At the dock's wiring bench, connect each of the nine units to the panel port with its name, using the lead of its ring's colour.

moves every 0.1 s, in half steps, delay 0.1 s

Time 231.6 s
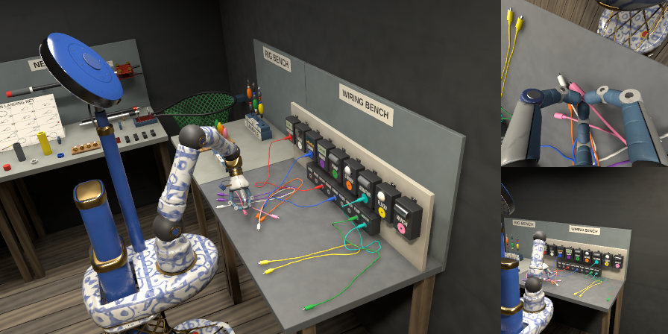C529 R472760626516586452465550579006t500487630i509504632m491503633e431659596

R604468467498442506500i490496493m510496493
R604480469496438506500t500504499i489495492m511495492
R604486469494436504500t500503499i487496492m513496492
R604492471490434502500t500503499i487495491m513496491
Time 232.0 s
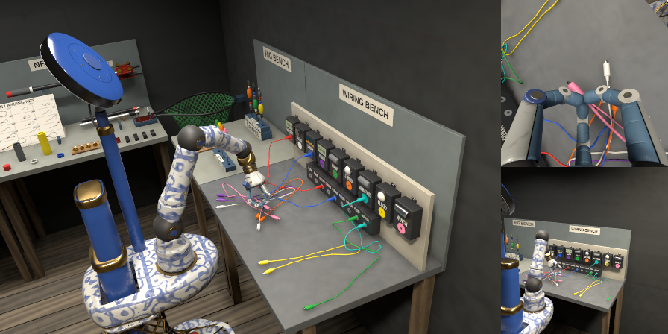C529 R492755620529587459436549559003t500490629i509502633m491502633e432658591

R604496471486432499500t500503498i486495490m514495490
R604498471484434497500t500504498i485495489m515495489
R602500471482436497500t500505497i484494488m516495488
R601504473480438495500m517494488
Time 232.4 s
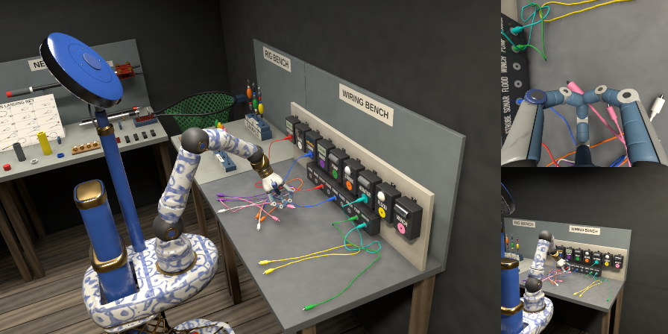C529 R515754614546583468416552517002t500491629i508501633m491501633e436658586

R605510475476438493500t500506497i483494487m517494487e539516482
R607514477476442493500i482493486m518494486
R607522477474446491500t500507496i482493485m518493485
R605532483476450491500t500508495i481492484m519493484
